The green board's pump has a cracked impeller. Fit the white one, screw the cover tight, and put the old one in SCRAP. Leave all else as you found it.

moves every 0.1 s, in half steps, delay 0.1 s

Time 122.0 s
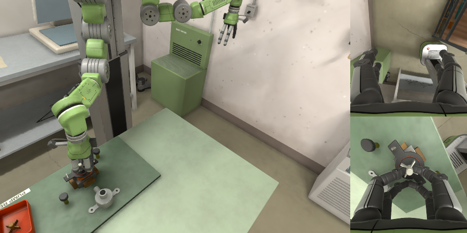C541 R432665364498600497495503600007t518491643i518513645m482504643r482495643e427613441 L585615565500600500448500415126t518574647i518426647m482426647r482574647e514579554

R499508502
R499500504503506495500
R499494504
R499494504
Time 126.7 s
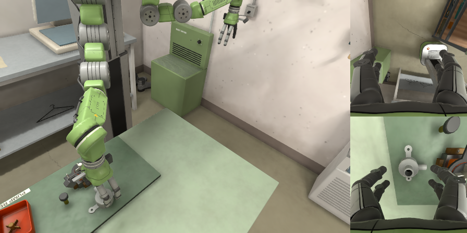C541 R452664343500600500426500567093t518446647i518554646m482554646r482446647e436603418 L585615564500600500448500415126t518574647i518426647m482426647r482574647e514579554

R499522502t500510500i500488500m500487500r500512500
R499532502t500510500i500488500m500487500r500512500
R498536499500502500500t500507500i500495500m500494500r500505500
R498532499t500505500i500495500m500495500r500505500
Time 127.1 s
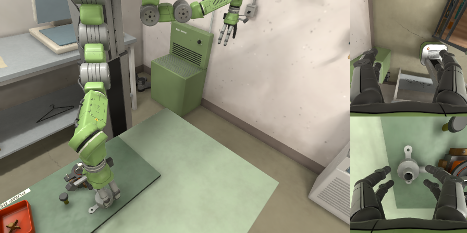C541 R452671342500600500426500567069t518457647i518542646m482541646r482458647e436604418 L585615564500600500448500415126t518574647i518426647m482426647r482574647e514579554

R497524500t500499500i500499500m500499500r500501500
R499516502t500505499i500484498m500484498r500517498
R499510502t500502500i500498500m500499500r500502500
R499508502t500509499i500490499m500491499r500510499
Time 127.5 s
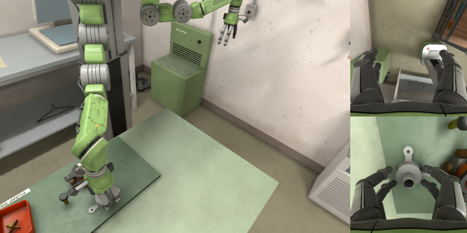C541 R452675342500600500427500568056t518461646i518533646m482532646r482468646e436605417 L585615564500600500448500415126t518574647i518426647m482426647r482574647e514579554

Rt500500501i500506501m500506501r500494501
R499502502
hold
Rt500499500
